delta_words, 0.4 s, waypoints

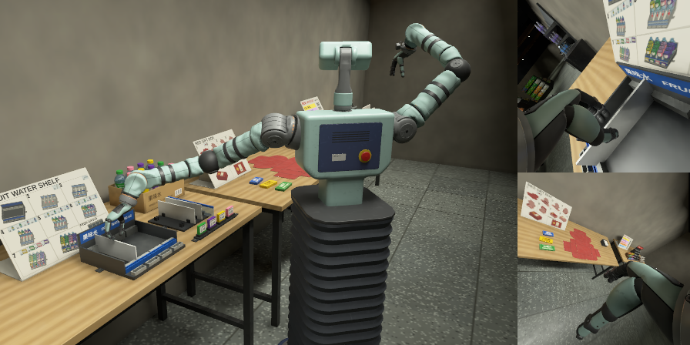R 628 147 1955, 0 100 0, -19 0 98, 81, tips 13 -10 103, 18 89 104, 3 90 105. L -511 668 1378, -1 100 -1, 59 1 80, 23, tips 13 -22 105, 17 -58 105, 4 -57 106. Base. Camera 759, 0 30 95, 100 0 0

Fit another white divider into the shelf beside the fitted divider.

R right 1 down 1 away 2 tipaway 0t500500500 L right 63 up 17 away 143 ccw 3 open 3t500502500i500499500m500499500 B500500500
